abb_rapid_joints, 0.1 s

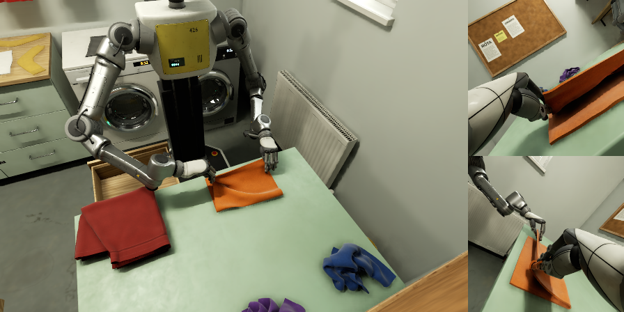R joints 34 44 -55 86 -60 36 100, 554 -48 872, 8 45 -89, 15 88 46, 0, tips 19 51 132, 28 58 137, 6 47 131, -11 51 131. L joints -6 27 -26 100 -50 -15 76, 579 223 834, 64 -17 -75, -75 11 -66, 0, tips 19 -52 133, 28 -60 137, 5 -41 130, -11 -51 132. Torso joints 786. Base. Camera 1175 -242 1748, -59 29 -75, 39 92 5
T_ROB_R: MoveAbsJ [33.7,43.6,-55.5,86.0,-59.8,36.3,100.3], vmax, fine, tool0;
T_ROB_R: g_MoveTo 0.0;
T_ROB_R: Set_thumb [18.8,51.0,132.5];
T_ROB_R: Set_index [27.8,58.2,136.9];
T_ROB_R: Set_middle [6.2,46.6,131.3];
T_ROB_R: Set_ring [-11.1,51.0,131.0];
T_ROB_L: MoveAbsJ [-6.0,27.0,-25.9,100.2,-49.5,-14.8,76.5], vmax, fine, tool0;
T_ROB_L: g_MoveTo 0.0;
T_ROB_L: Set_thumb [18.9,-51.8,132.8];
T_ROB_L: Set_index [27.7,-60.3,137.4];
T_ROB_L: Set_middle [5.4,-40.9,129.6];
T_ROB_L: Set_ring [-11.2,-51.3,131.6];
Set_torso [786.2];
Set_base [0.0,0.0,0.0];

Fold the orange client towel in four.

T_ROB_R: MoveAbsJ [36.2,42.6,-56.4,82.7,-58.2,43.2,96.8], vmax, fine, tool0;
T_ROB_R: Set_thumb [23.5,86.4,110.3];
T_ROB_R: Set_index [18.2,28.4,122.8];
T_ROB_R: Set_middle [5.4,42.0,128.1];
T_ROB_L: MoveAbsJ [-6.5,26.8,-25.5,100.4,-49.8,-14.3,76.5], vmax, fine, tool0;
T_ROB_L: Set_thumb [23.9,-86.8,110.8];
T_ROB_L: Set_index [17.9,-29.0,122.1];
T_ROB_L: Set_middle [4.8,-39.5,128.1];
T_ROB_L: Set_ring [-11.2,-51.8,131.6];
Set_base [0.1,-0.1,0.0];
